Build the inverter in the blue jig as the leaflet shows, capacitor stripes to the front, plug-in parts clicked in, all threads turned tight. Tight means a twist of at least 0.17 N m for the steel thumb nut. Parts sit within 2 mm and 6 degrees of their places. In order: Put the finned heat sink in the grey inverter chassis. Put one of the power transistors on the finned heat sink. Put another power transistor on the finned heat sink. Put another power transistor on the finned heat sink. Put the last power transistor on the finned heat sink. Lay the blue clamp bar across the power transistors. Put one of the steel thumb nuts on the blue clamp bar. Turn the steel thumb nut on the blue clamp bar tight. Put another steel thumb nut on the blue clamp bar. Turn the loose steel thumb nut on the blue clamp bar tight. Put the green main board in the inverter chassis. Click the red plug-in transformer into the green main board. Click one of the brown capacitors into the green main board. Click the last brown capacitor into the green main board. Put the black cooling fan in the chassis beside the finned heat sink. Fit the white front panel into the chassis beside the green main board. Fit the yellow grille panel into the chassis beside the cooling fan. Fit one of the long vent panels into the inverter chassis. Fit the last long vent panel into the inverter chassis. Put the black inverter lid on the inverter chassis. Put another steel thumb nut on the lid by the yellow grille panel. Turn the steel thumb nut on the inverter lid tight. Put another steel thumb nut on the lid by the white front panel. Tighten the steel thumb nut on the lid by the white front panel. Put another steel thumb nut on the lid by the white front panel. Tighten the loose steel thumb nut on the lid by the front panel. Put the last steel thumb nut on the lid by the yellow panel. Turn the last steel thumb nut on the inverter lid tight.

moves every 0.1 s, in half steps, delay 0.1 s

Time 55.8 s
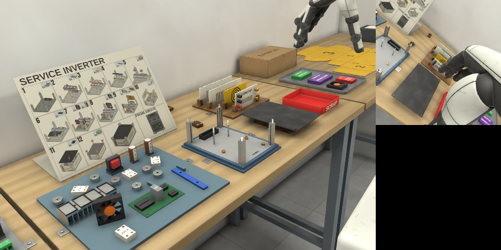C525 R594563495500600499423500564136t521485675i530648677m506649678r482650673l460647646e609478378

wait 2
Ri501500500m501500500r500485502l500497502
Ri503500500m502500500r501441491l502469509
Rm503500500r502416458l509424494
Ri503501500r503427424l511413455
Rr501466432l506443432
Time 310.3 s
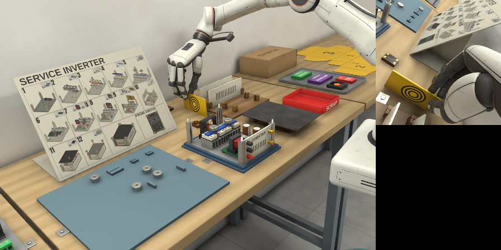C525 R494616562491599491422488438007t522552677i534580679m509581679r486557594l469556584e587530515

Rt500506500i500495500m500494500
Rt499500500i499500500m500499500
Rt500508497i499497498m499497498r500500498l501500499
Rt502518493i498493496m499493495r500500496l501501496
Rt503525490i498489495m499490494r500500496
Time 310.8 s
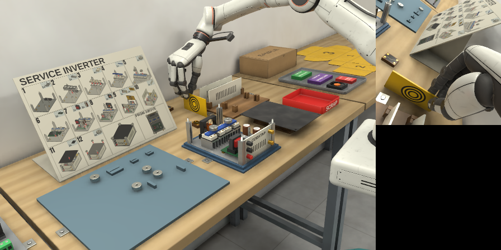C525 R494616562491599491422488439000t521554677i533576678m509576678r486557594l470556584e587530515

Rt503523491r500500496l501501496
R502494499i497489496m499489495r500500496l501501497
R502492499r500500496l501501497
R502484499r500501496l500501497
R501476498m499490495r500501496l500500497
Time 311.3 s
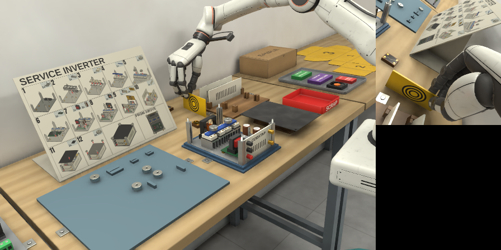C525 R494615562491599491422488439000t522557676i533575678m509575677r486557587l470557578e587530515

R501468498r500501496l500501497
R502466499
R502468499i498488495r499501497l500501497
R502474499
R502482499
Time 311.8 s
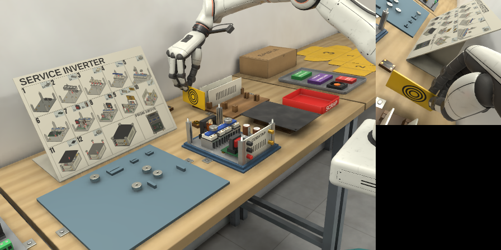C525 R494608562491599491422488439000t521557676i533575678m508575677r486558582l470559574e588528514

Rr500502499l500501499
hold
hold
R501476498r499502499
R503454497
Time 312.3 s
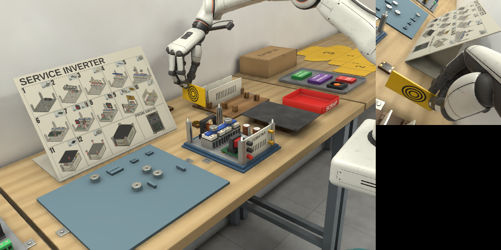C525 R494606562491599491422488439000t521556676i534575677m508575677r486560580l469560572e588528514

R507446488500506500500
R510454478500516500500
R513464465500526500500
R518476453500534500500
R522484448500538500500
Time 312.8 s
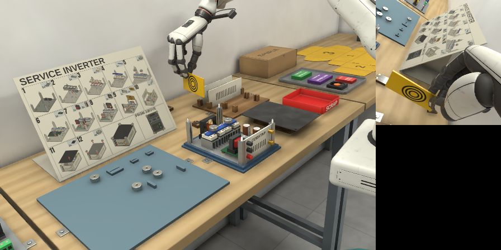C525 R495594558490599492415488448000t521556676i534575677m508575677r485561579l469560572e593516507

R525486441501544498500
R527486434501548498500
R528486432500550500500
R530488431500552500500
R528490432499552498500
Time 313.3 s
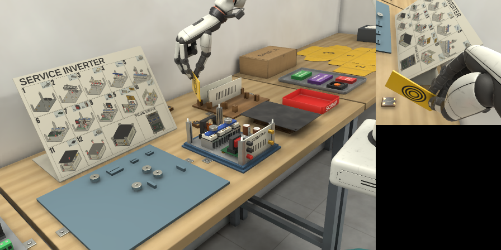C525 R501591541489599497401489489000t521556676i534575677m508575677r485561579l469560572e609496484

R525492441499544498500
R520494453499534498500
R516496462499528498500
R513496467499526498500
R513496465499526498500
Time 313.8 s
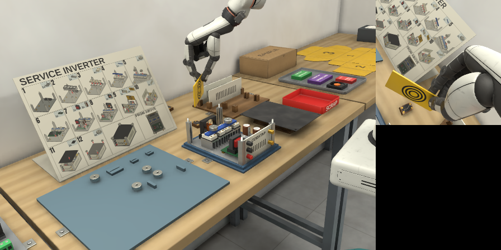C525 R507590527490599500404490528000t521556676i534575677m508575677r485561579l469560572e624489466

R515496465499524498500
R514496469499522498500
R513498471500524500500
R512498469500524500500
R512498469498522499500
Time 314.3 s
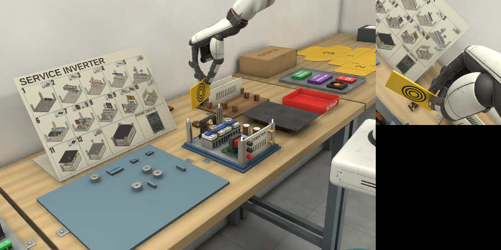C525 R511589518491600502414491549000t521556676i534575677m508575677r485561579l469560572e632488459

R513500471498522499500
R513506467499526498500
R516510462499530498500
R513512471500524500500
R505514490
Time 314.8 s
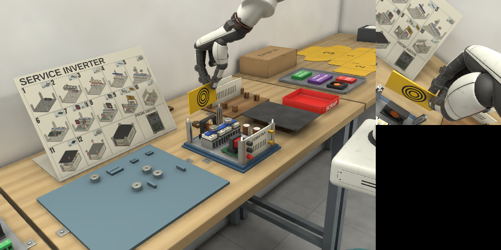C525 R515591509493600504428492569000t521556676i534575677m508575677r485561579l469560572e637488457

R502512499
hold
hold
hold
hold
hold
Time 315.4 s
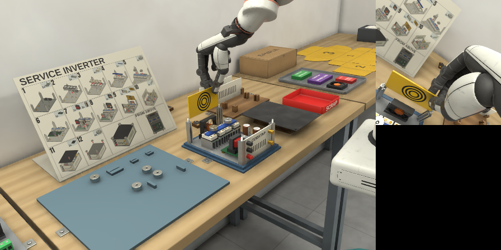C525 R515593508493600505431492572000t521556676i534575677m508575677r485561579l469560572e636488457

R501500502
hold
Rt502522491
R502498501
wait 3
R502500501
R502504501
R502510501
